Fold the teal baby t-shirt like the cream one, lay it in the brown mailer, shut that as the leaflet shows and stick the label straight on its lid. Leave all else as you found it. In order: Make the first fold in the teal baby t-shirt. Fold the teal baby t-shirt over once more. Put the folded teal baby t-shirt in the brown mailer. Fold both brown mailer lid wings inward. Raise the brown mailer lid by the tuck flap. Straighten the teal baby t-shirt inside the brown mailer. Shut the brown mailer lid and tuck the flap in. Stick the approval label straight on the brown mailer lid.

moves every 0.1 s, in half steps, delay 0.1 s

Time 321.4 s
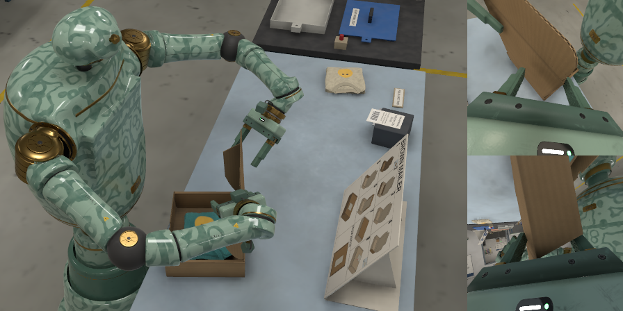C541 R496779530468549581408504462077e444748464 L505779570444566450436503576077e497743659

L499498499
hold
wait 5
R498500496
R498500490 L499500501500500500496
R499500483 L497500503
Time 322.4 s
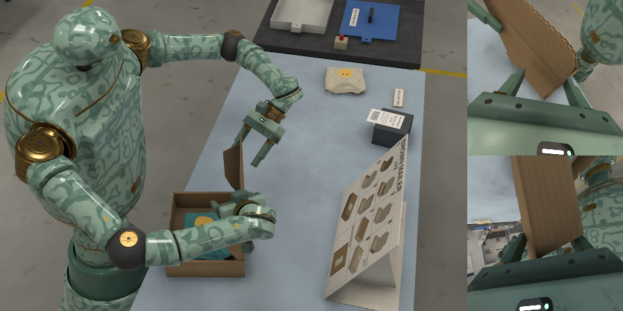C541 R496779530468549581408504462077e444747463 L505779570444566450436504576077e497743659

R501500476499498499500
R500500467
R502500463499496499500 L496498502500500500496
R503502462
R502502463497498500500 L497500503
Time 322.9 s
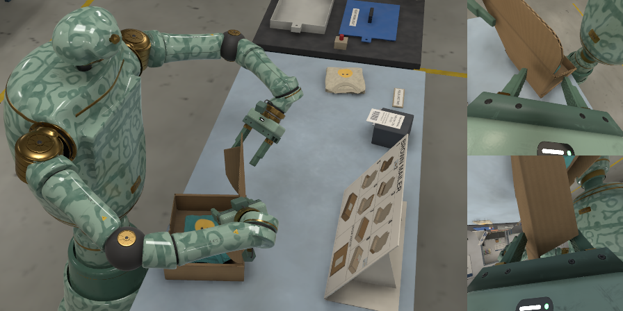C541 R496780522467550580408504460077e444745462 L504779571444566450436503577070e497743660

R502502463496498499500
R502502466497496497496 L499500501500500500496
R502502469499496499500
R502502469499496499493 L497498503
R500502470496494499500
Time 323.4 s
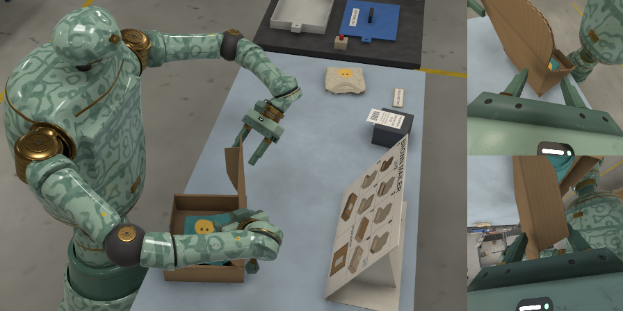C541 R497780513466552578410504458069e445742462 L504779571444566450436504577066e497743660

R500500470496494499496 L497500503500500500496
R502500477497494497500
R504500484497496497496
R507500493 L497498503
R510498498497498500494 L497498503500500500496
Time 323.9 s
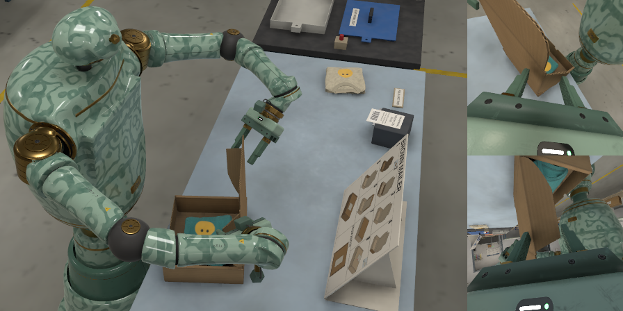C541 R498781506463555575412504454061e447740464 L503779572444566450436503577062e497743661

R510500501
R510500504499498499495 L496500502
R510500504
R509498505500498500495 L496500502500500500495
R507500504
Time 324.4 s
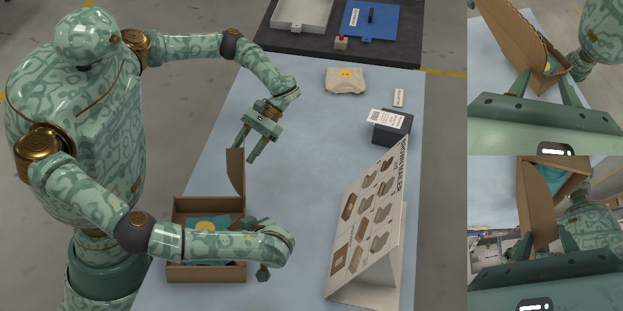C541 R501781506462556574412504452046e450739468 L503779572444566450436503577053e496743661

R506500503 L499498501
R503500503499500499500 L499498501
hold
hold
hold
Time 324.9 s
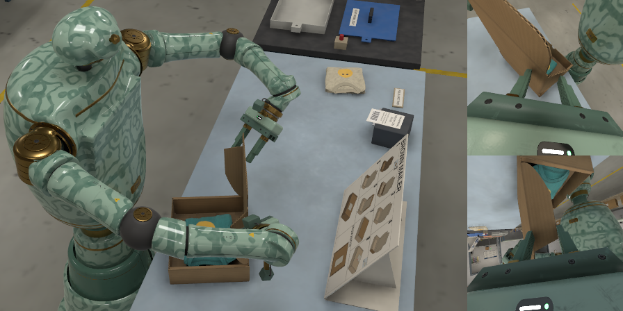C541 R502781507462557573413504452046e451738470 L503779573444566450436503577053e496743662

R496498499
R494498497
R491498497
hold
R500500497
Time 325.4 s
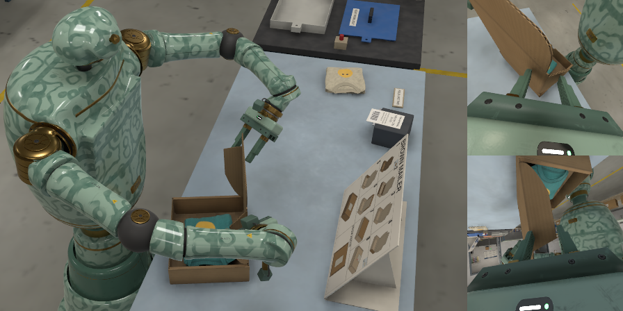C541 R501781507462557573412504452046e450738468 L503779573444566450436503577053e496743662

R506500497
R511500497
R514498500
R514498502
R516498507
